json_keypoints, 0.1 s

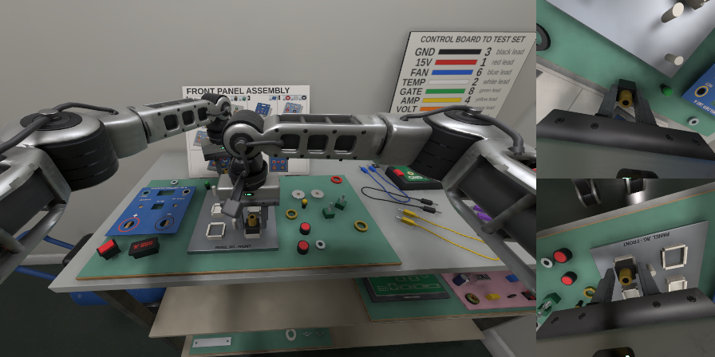R 388 19 57, 0 0 -100, 0 100 0, 39. L 598 107 41, 0 0 -100, -29 96 0, 29. Base. Camera 127 -4 376, 80 -4 -60, -4 -100 0
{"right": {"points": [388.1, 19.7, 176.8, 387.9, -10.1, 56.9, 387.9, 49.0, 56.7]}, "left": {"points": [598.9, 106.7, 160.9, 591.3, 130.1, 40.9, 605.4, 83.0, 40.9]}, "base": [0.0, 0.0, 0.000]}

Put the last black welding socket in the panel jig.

{"right": {"points": [387.6, 19.7, 199.9, 387.5, -10.0, 80.0, 387.5, 49.1, 79.9]}, "left": {"points": [598.9, 106.7, 166.9, 592.6, 125.7, 46.9, 604.1, 87.4, 46.9]}}
